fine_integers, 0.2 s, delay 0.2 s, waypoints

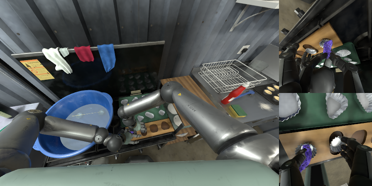R 385 0 742, 4 -24 -97, 16 -96 25, 86, tips 0 -53 145, 23 50 147, 0 51 147, -23 51 147. L 344 63 798, 44 -24 -87, 50 87 1, 0, tips 0 17 145, 23 -77 145, 0 1 146, -23 -77 145. Base. Head -2 50. Camera 131 -1 1519, 64 -2 -77, -3 -100 0
38486,1,74216,28850,2381,364,8559,0,-5259,14474,2303,5000,14696,0,5070,14678,-2303,5054,14693,34356,6318,79764,6855,25387,-1720,0,0,1713,14488,2303,-7742,14517,0,55,14576,-2303,-7726,14542,0,0,0,-334,8742

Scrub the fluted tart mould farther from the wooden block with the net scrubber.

38281,-91,73942,28682,2475,413,8670,0,-5369,14502,2303,5031,14694,0,5167,14673,-2303,5085,14691,34424,6568,81788,6869,25358,-1692,0,0,-1197,12886,2303,-7692,14501,0,3853,11377,-2303,-7623,14504,8,-8,-6,-332,8741
